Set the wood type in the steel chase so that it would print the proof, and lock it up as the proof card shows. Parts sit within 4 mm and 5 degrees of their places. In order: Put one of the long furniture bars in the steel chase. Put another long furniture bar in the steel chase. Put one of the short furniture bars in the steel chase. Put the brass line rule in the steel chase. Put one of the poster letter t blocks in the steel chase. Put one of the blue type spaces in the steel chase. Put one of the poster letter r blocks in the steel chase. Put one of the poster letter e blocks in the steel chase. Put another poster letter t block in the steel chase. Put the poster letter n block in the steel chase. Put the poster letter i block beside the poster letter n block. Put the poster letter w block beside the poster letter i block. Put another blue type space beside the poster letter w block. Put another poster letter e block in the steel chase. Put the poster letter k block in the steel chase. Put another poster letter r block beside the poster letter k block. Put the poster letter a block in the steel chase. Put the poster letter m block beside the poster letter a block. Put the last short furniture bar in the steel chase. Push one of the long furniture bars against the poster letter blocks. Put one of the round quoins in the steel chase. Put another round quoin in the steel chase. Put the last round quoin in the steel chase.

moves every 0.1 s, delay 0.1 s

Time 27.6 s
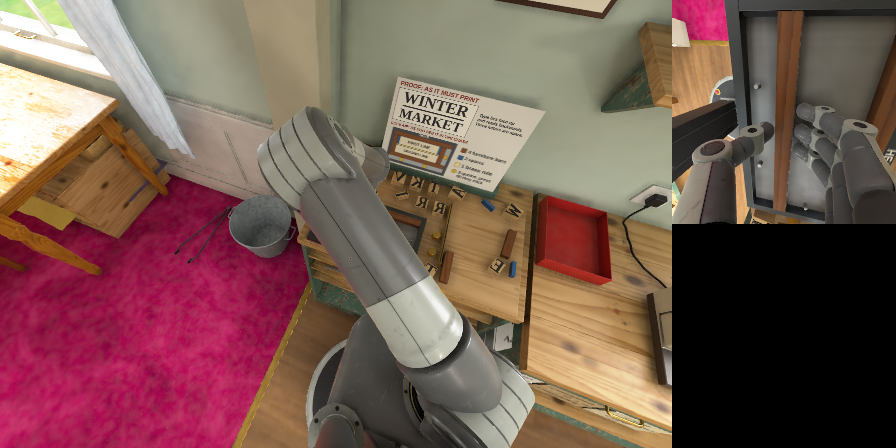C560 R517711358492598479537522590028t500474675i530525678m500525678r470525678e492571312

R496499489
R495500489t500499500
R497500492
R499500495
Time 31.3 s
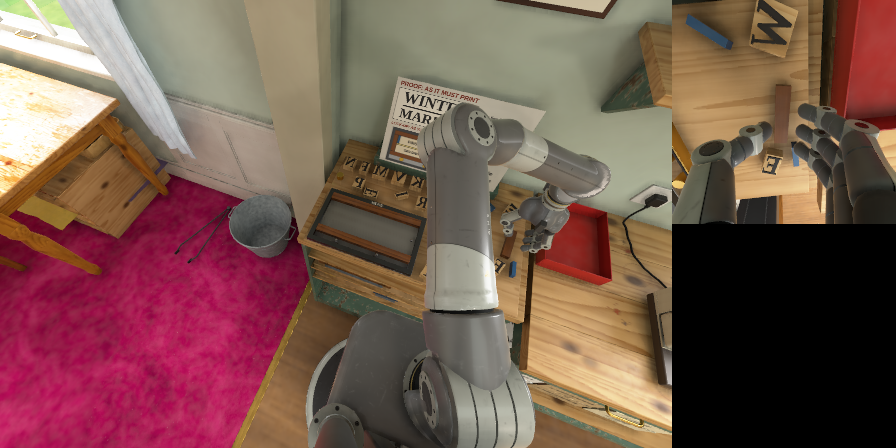C560 R640702351504600497587495450031t500472675i530526678m500526678r470526678e548593339

hold
hold
hold
R500509500
R500518500
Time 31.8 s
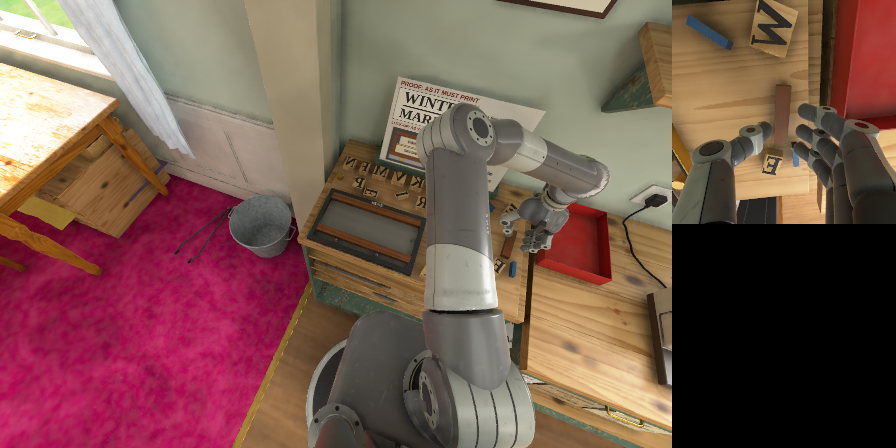C560 R640702351504600497587495450031t500472675i530526678m500526678r470526678e548593339

R501521500
R500519500
R499514500
R500509500t500502500i500497500m500497500r500498500
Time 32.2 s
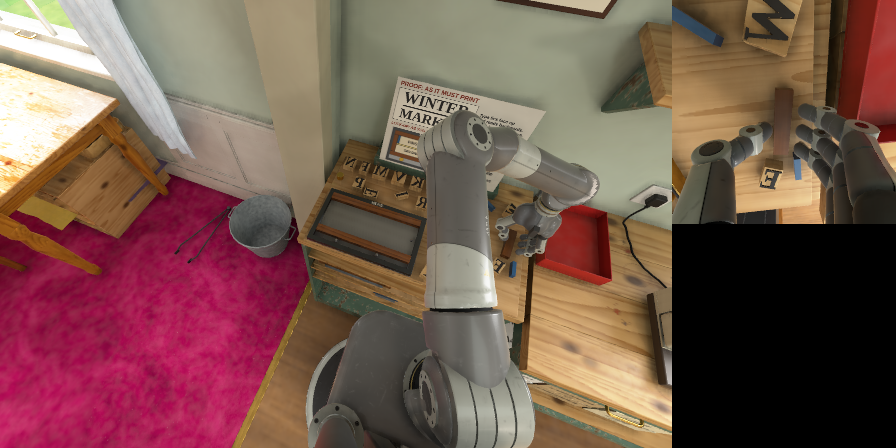C560 R640712351504600497587495450031t500472675i530526678m500526678r470526678e550598340

R500506500i500499500m500499500r500499500
R500504500i500497500m500498500r500498500
Ri500499500r500499500
Rt500503500m500499500r500498500
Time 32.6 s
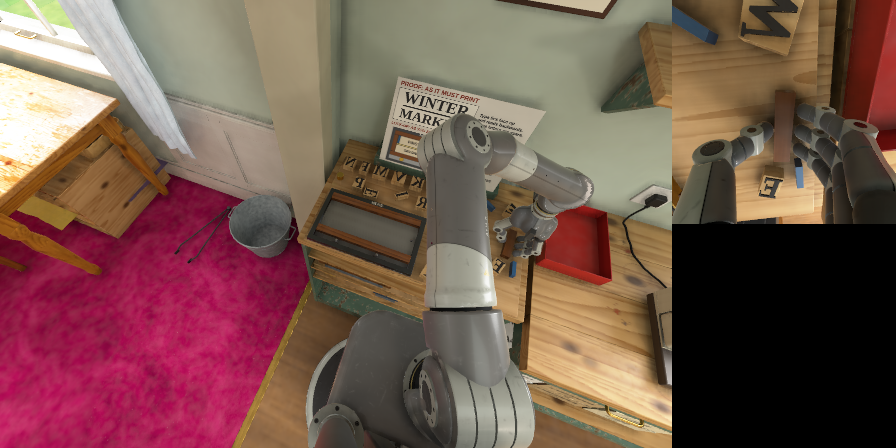C560 R640713351504600497587495450027t500474675i530524678m500524678r470524678e550599340

Rt500504500i500499500m500498500
Rt500504500i500498500r500498500
Rt500504499m500498500
Rt500504499i500498500m500498500r500498500
Rt500504499i500498500
Rr500498500
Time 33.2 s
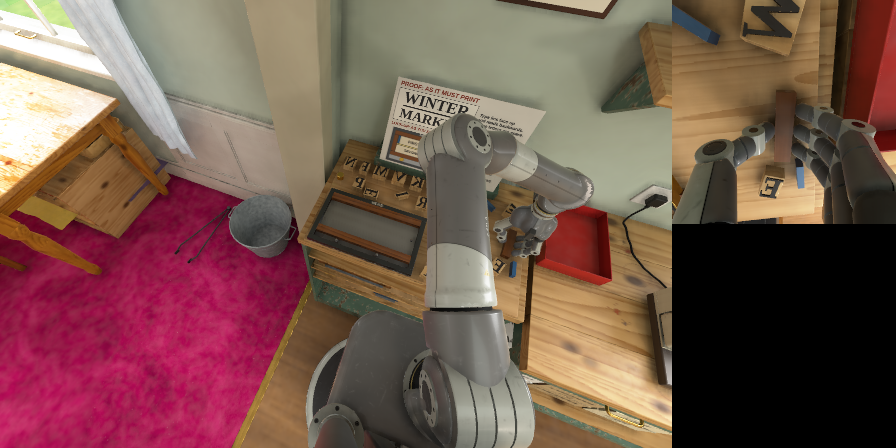C560 R640713351504600497587495450022t500476675i530522678m500522677r470522678e550599340

Rt500504499m500498499
Ri500498499
hold
Rm500499500
Rr500498499
R501498499i500499500
R501494499
R500489500
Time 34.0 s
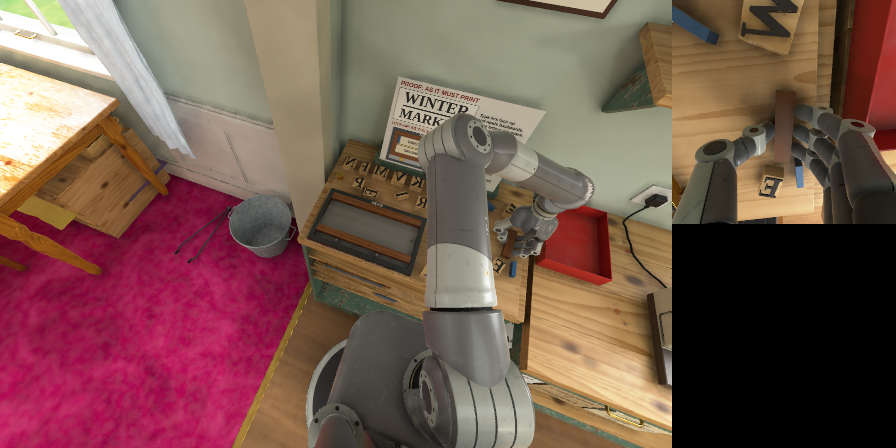C560 R640712351504600497587495450022t500476675i530522678m500522678r470521678e550598340

R499486500
R500484500e496494499
R498485500
R488489502
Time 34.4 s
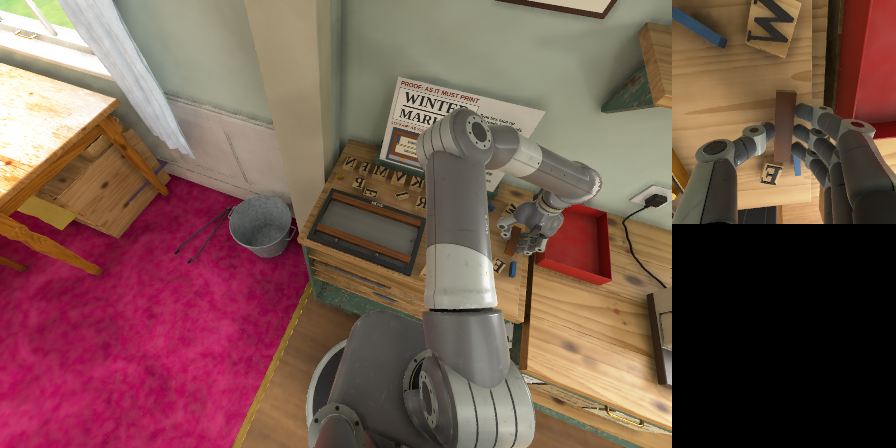C560 R639706351505600497587495450022t500476675i530522678m500522678r470521678e548595339

R476492505
R462494508500499500500
R450495510500498500500
R443495511e450492491
